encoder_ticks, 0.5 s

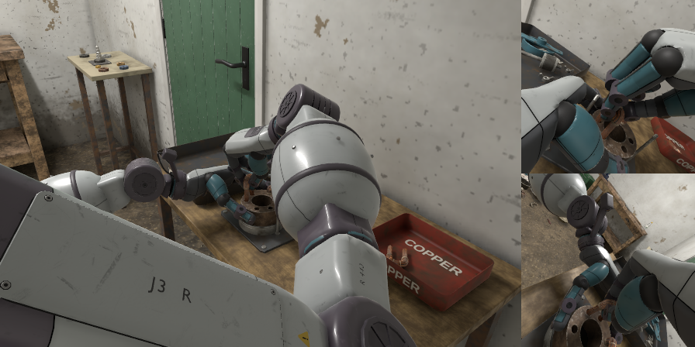R joints 64 25 -56 96 83 -65 -63, 639 107 100, 19 24 -95, -33 93 17, 0, tips 20 51 151, 26 63 152, 9 54 82. L joints 12 16 -11 113 29 -33 60, 650 85 48, 40 -82 -41, -90 -44 -1, 86, tips 25 -5 154, 31 -112 155, 8 -112 154. Torso joints 520. Camera 194 -507 532, 54 69 -48, 79 -61 1
2771,2328,1411,3135,2991,1304,1336,0,20,51,151,26,63,152,9,54,82,2181,2234,1922,3329,2375,1673,2735,86,25,-5,154,31,-112,155,8,-112,154,520

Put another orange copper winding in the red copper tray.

2803,2328,1427,3158,3003,1273,1375,0,27,89,131,33,30,132,9,54,86,2184,2230,1923,3320,2376,1664,2740,71,25,-54,146,29,-82,153,6,-95,153,519
